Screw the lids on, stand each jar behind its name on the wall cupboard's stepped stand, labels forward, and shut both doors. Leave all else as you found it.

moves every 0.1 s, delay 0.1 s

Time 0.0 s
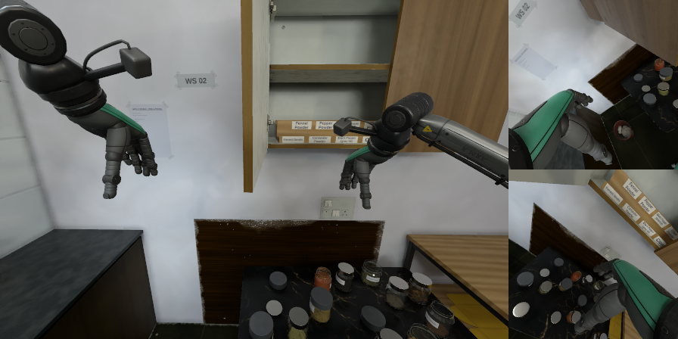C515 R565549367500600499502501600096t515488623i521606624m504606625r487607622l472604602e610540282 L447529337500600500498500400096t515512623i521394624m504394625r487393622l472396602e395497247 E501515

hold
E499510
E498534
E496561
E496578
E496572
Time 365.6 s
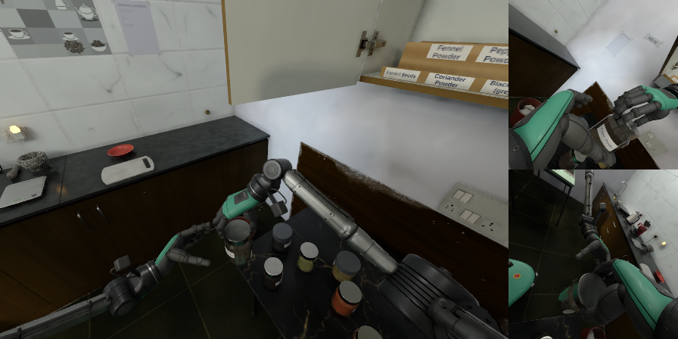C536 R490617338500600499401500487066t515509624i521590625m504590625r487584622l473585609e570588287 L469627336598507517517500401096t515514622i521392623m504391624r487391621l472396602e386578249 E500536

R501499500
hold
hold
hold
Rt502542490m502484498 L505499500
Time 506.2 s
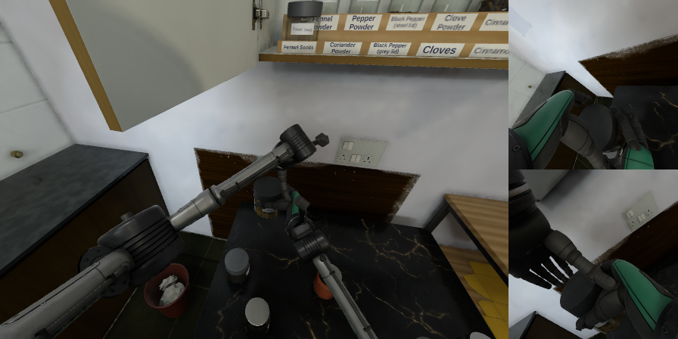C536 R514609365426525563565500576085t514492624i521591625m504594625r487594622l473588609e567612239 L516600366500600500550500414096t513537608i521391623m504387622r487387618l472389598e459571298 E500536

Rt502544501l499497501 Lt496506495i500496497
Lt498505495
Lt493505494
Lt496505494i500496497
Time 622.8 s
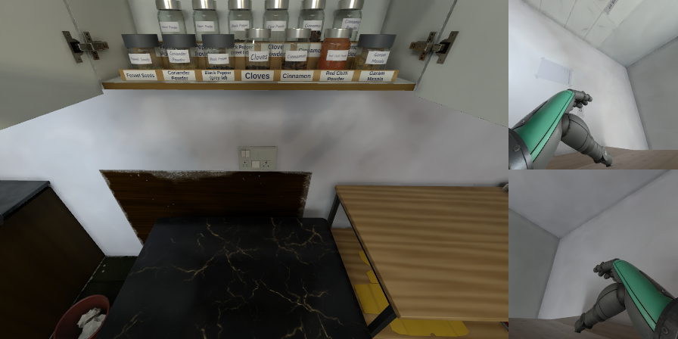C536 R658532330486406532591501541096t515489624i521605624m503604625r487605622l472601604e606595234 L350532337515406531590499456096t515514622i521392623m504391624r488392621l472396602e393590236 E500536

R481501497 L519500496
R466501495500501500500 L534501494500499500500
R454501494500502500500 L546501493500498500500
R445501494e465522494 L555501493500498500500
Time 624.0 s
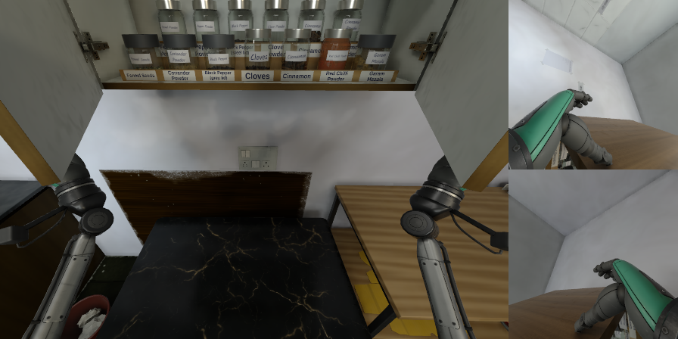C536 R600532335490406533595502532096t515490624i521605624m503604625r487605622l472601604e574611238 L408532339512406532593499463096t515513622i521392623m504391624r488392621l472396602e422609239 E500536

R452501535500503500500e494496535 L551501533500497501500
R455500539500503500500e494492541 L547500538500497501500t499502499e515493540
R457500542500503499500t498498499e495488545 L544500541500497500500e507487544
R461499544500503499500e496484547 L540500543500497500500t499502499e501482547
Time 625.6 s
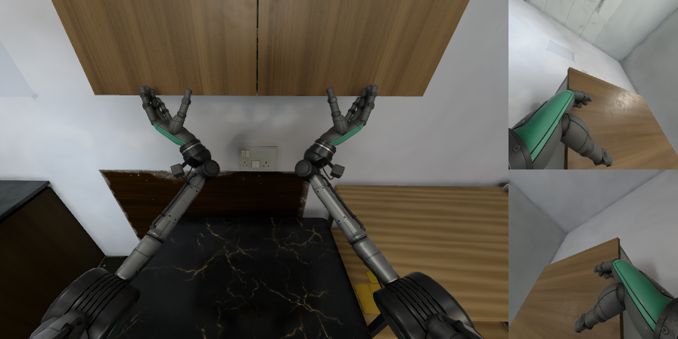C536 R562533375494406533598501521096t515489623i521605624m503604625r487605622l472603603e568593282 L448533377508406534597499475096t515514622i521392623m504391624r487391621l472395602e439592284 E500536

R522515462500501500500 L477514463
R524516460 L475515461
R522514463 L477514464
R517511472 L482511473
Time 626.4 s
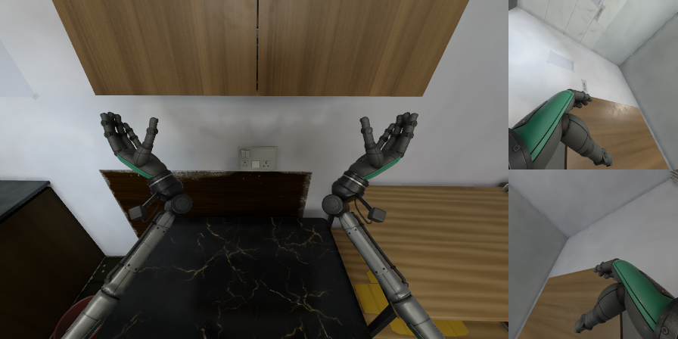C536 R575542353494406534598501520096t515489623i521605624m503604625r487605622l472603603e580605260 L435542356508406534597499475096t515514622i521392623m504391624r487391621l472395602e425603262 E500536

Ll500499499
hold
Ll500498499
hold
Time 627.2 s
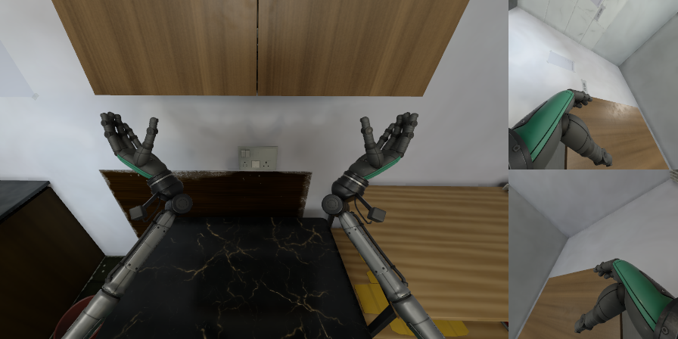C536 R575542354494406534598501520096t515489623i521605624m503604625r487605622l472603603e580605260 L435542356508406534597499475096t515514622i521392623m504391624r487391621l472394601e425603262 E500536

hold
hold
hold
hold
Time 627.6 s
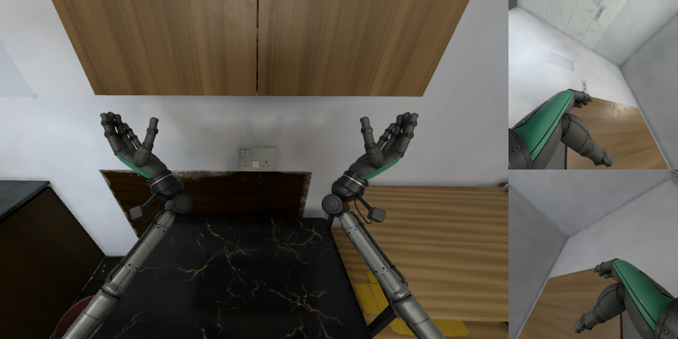C536 R575542354494406534598501520096t515489623i521605624m503604625r487605622l472603603e580605260 L435542356508406534597499475096t515514622i521392623m504391624r487391621l472393601e425603262 E500536

done
